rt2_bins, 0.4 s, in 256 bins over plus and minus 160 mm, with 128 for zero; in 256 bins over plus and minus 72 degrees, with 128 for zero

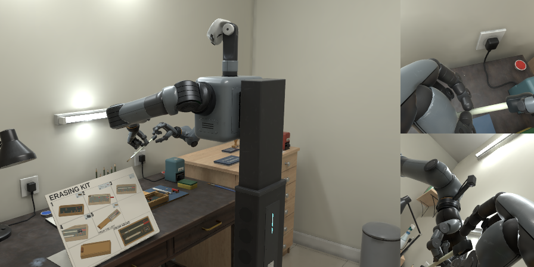R 609 -110 289, 14 89 -43, 12 42 90, 19, tips 17 21 124, 26 71 125, 6 43 75, -13 40 67. L 616 -42 246, -34 -58 -74, -90 -3 43, 0, tips 17 -37 108, 24 -51 110, 6 -45 65, -13 -42 58. Base. Camera -901 1301 696, 64 -75 -19, -76 -65 0

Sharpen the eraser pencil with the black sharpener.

0 129 128 128 128 128 128 202 128 128 128 128 128 128 128 128 128 128 128 128 128 128 128 128 128 128 255 128 127 127 128 129 127 128 128 128 128 127 127 128 128 128
